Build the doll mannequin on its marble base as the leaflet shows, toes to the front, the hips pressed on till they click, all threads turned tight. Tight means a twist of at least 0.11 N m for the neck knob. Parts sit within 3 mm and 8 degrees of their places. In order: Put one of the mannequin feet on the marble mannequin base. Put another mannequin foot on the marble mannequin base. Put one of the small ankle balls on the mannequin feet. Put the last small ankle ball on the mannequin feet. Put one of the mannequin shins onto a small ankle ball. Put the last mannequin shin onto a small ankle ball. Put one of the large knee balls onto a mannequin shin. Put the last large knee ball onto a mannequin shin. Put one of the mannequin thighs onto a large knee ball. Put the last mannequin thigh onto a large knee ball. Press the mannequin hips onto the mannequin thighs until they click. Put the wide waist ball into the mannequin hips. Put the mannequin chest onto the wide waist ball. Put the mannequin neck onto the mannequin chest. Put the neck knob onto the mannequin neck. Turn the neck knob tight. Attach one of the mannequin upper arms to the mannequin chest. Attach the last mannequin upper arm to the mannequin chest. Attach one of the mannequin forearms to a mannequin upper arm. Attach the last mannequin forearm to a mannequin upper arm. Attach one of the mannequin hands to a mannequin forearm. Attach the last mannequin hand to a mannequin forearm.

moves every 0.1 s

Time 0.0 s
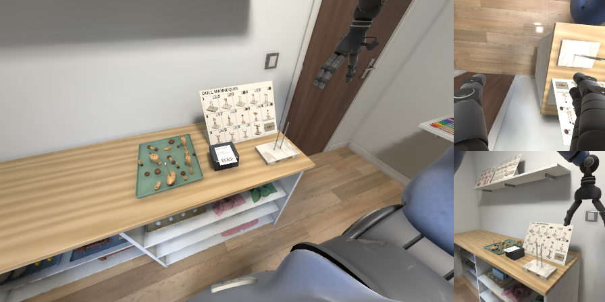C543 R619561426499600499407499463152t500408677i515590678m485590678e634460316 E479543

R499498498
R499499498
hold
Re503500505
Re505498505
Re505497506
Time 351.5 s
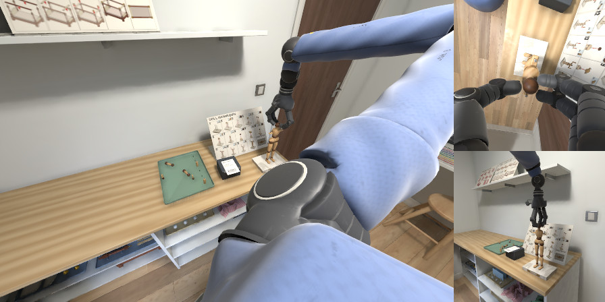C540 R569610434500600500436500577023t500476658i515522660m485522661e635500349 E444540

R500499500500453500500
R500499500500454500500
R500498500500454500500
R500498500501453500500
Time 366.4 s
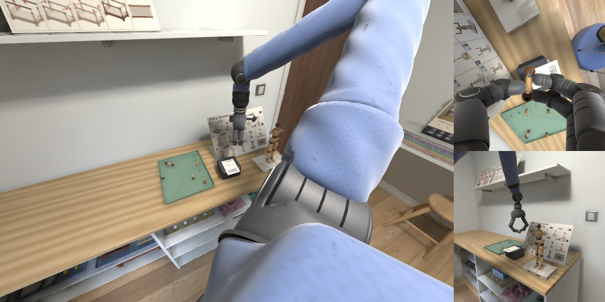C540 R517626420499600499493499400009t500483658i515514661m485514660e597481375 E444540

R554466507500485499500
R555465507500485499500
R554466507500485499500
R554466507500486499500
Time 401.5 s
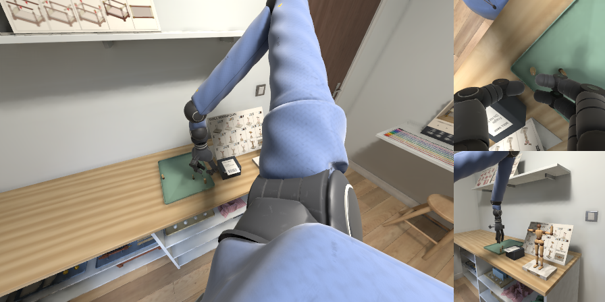C540 R469659389501600500408501539015t500481658i515518660m485519660e541492403 E444540

R497524498
R500512499
hold
hold
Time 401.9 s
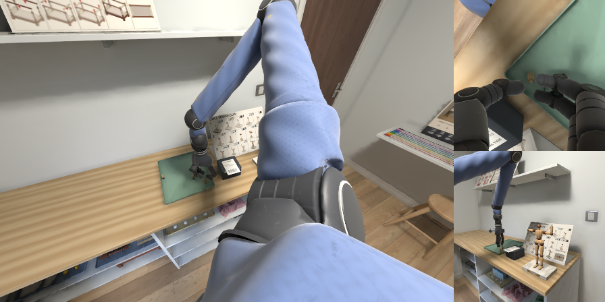C540 R468666388500600500408500539015t500481658i515518660m485519660e538497405 E444540

hold
R500500499
R501506500
R501513500
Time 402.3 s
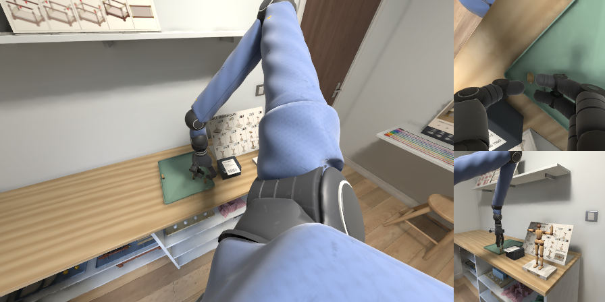C540 R468667389500600500408500539015t500481658i515518660m485519660e538498406 E444540

R501519500
R501522500
R501518499
R501512498
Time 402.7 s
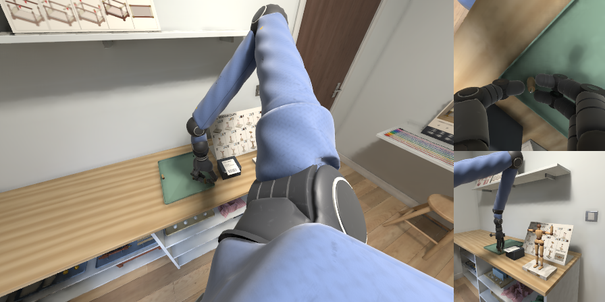C540 R469676389500600500408501539015t500481658i515518660m485519660e534504408 E444540

R500505498
hold
hold
Rt500504500i500496500m500496500
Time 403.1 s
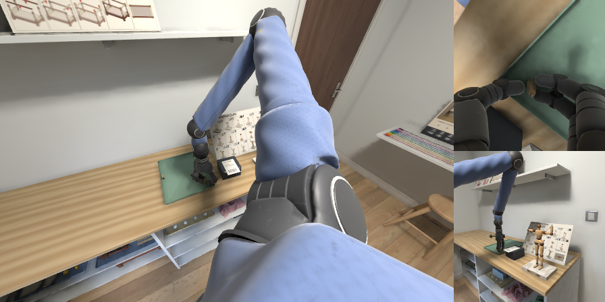C540 R469678389500600500408500539015t500481658i515518660m485519660e533506409 E444540

R500499499t500505500m500495500
Ri500496500
Rt500503500i500496500m500495500
Rt500503500i500496500m500495500
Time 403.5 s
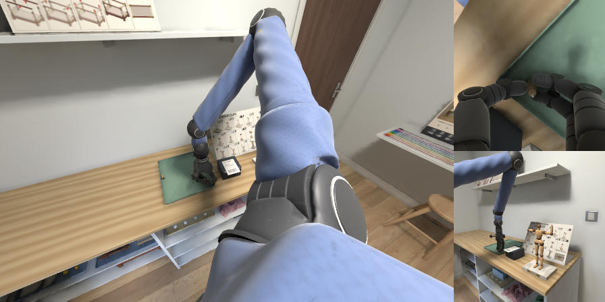C540 R469678389500600500408500539005t500486658i515513660m485513660e533506409 E444540

Rt500498500i500496500m500499500
Ri500495500m500501500
Rt500498500
Rt500501500i500501500m500499500
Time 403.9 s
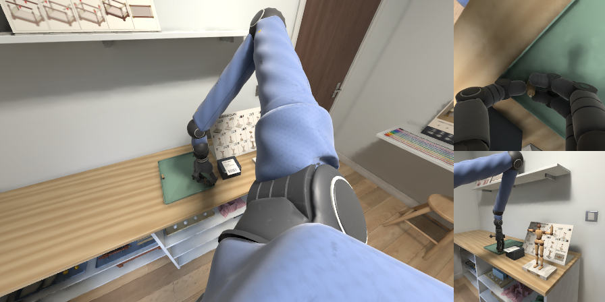C540 R468678389500600500408500539004t500484658i515509660m485513660e533506409 E444540

Rt500504499i500500499m500497499
Rm500496499
Rt500502499m500497499
hold
Rt500502499
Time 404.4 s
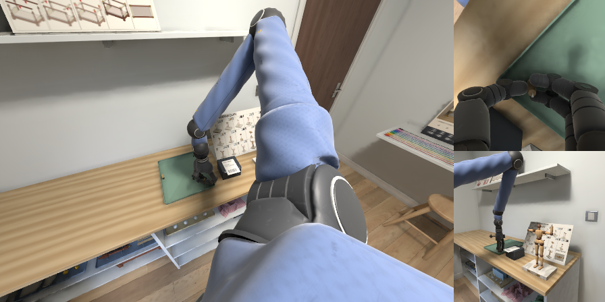C540 R469678389500600500408500539002t500486658i515510659m485511660e533506409 E444540

hold
hold
hold
R501498499
hold
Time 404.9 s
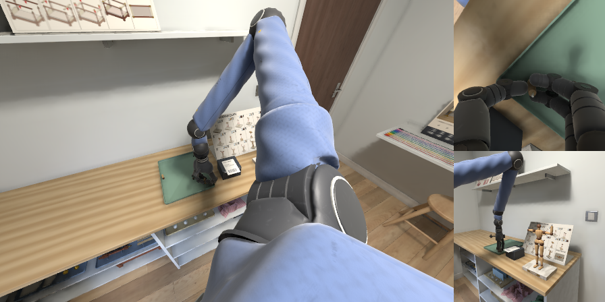C540 R469678389500600500408500539001t500486658i515510659m485511660e533506409 E444540

Ri500499500
hold
Rm500497499
Rt500502499
R501493498
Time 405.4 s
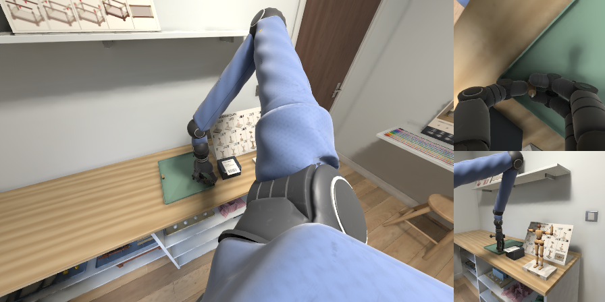C540 R469678389500600500408500539001t500486658i515509659m485511660e533506409 E444540

R501482498
R504472500i500498499e525490495
R510465503t500503499e537490492
R516463505e540487489
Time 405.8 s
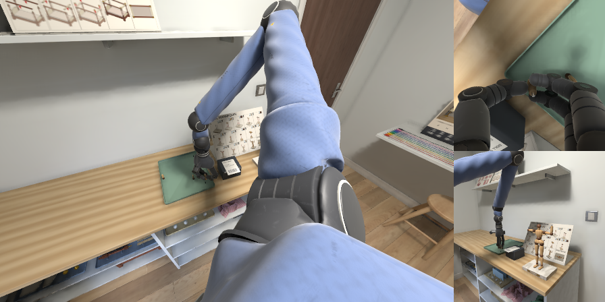C540 R471667390499600500408500539000t500487658i515509659m485510660e544501406 E444540

R519468507m500498499
R522474509e541498491
R523478510e544505491
R524479511
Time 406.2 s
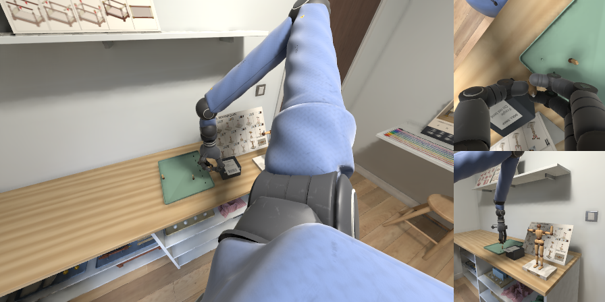C540 R480655394499600500408499539000t500488658i515509659m485510659e564499401 E444540

R525480510
R525479510
R525479510
R526479511
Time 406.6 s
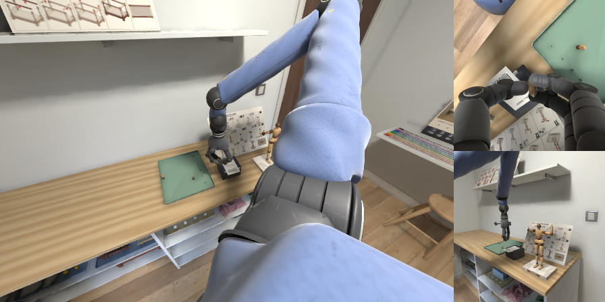C540 R490646399499600500408499539000t500488658i515509659m485509659e579495394 E444540

R527479511e522482480
R528478512500500499500
R529477513t500501500i500499500m500499500
R535474515
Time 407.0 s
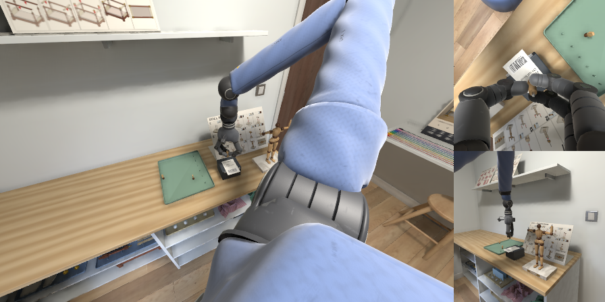C540 R503638405499600500408500539000t500487658i515509659m485509660e589487383 E444540

R539470517
R542467518t500502499e519471465
R545465519e516471463
R546464520e515475464
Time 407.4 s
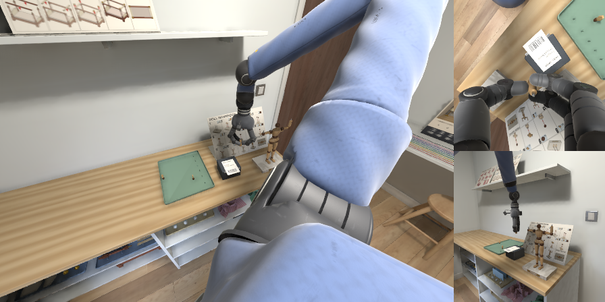C540 R521624414499600500408500539000t500487658i515509660m485510660e599474367 E444540

R546465520499500499500e512479468
R545466520i500498499m500498499e509481472
R542468519t500503499i500497499e506484475
R534473515e504489482
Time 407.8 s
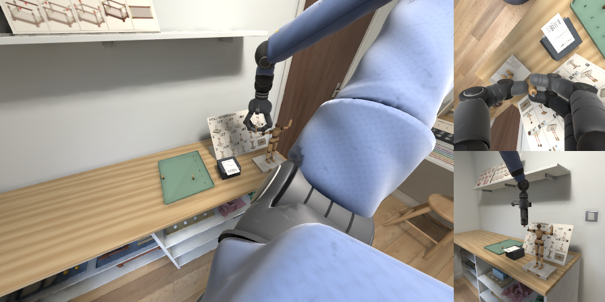C540 R541609423499600499408500539000t500488658i515509660m485509660e604465352 E444540

R524481509e508500491
R512490504t500502499i500498499e507505499
Re502505504
R500499499
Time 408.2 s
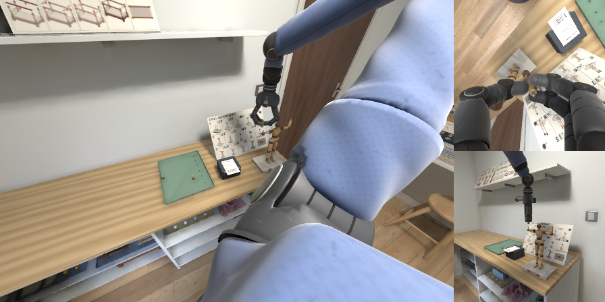C540 R547605426500600499408500539000t500488658i515509660m485509660e607464348 E444540

hold
hold
R504502495503500499500
R508506493505500499500
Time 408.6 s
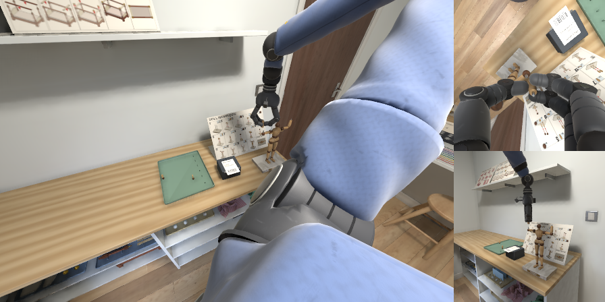C540 R548605426501600500408501539000t500488658i515509660m485509660e607464348 E444540

R507506494504500500500
R503505496
R500504499
R500504499
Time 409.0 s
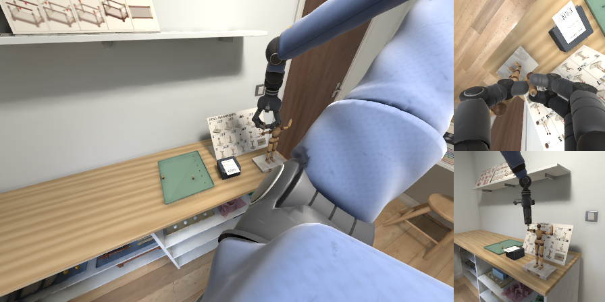C540 R549608425501600504408499539000t500488658i515509660m485509660e609465347 E444540

R500502499
R500501498
R500501498
R500501498
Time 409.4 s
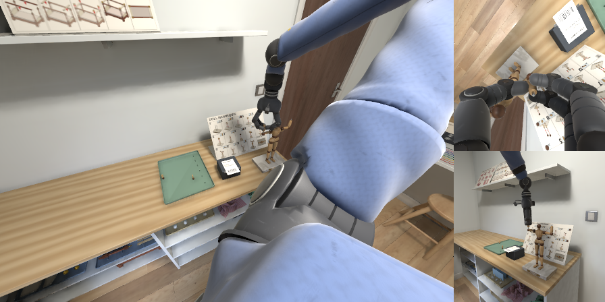C540 R550610425501600504408499539000t500488658i515509660m485509660e610466347 E444540

R500500499
hold
hold
hold
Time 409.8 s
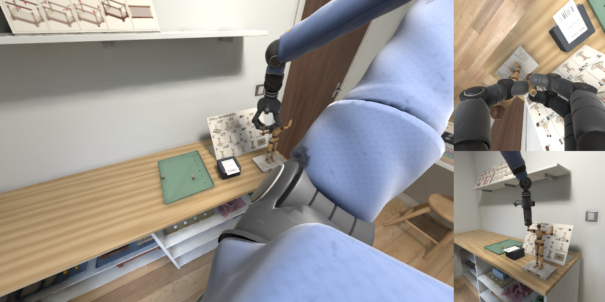C540 R550610425501600504408499539000t500488658i515509660m485509660e610466348 E444540

R500503498
R501507498t500501499
R501505499t500499500i500501500m500501500
Rt500496500i500506500m500505500
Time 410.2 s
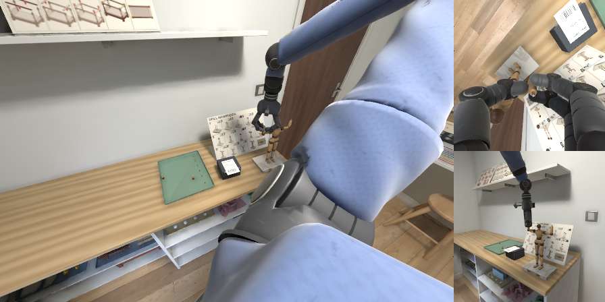C540 R550613425501600504408499539000t500487658i515510660m485510660e610468349 E444540

Rt500493500i500508500m500508500
Ri500508500m500508500
Ri500506500
Ri500502500
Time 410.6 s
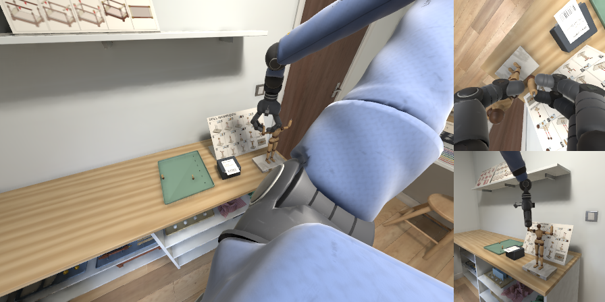C540 R550613425501600504408499539015t500481658i515519660m485518660e610467349 E444540

hold
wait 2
R499488498m500499500
R498477498
R492470496e508503495
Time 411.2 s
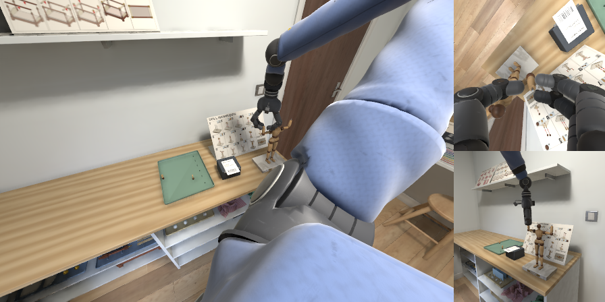C540 R549608425501600504408499539015t500480658i515518660m485518660e610465346 E444540

R483472494e509509501
R468492491500499500500
R453515488499498500500
R448527487499498500500
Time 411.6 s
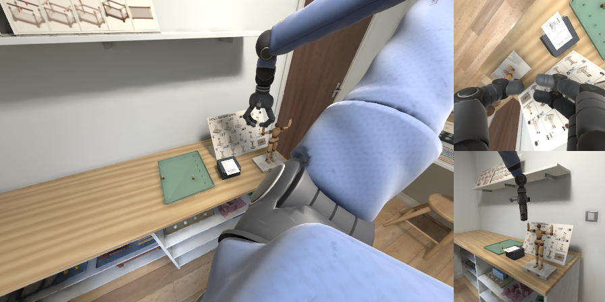C540 R536605422501600504407499537015t500480658i515518660m485518660e609469352 E444540

R448529487499498500500
R449528486500498501500t500502499i500498499m500499499
R451527486500498501500t500501500i500500501m500501500
R454525485499497501500t500502500i500499500m500499500e476525540
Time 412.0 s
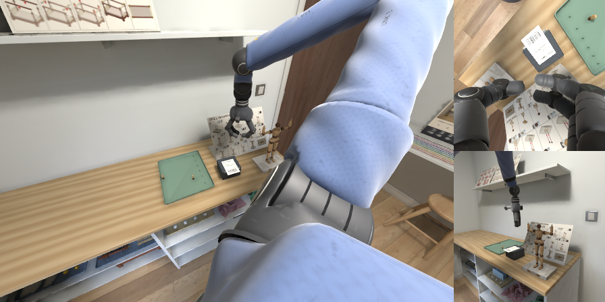C540 R514618416501600503406500535014t500481658i515517660m485517659e600480371 E444540

R457524487t500502499i500498499m500498499e475524536
R461522489500498501500t500500501i500499500m500499501e477524532
R467519490500498501500t500499501e480522527
R470516491500498501500t500499501e485528526
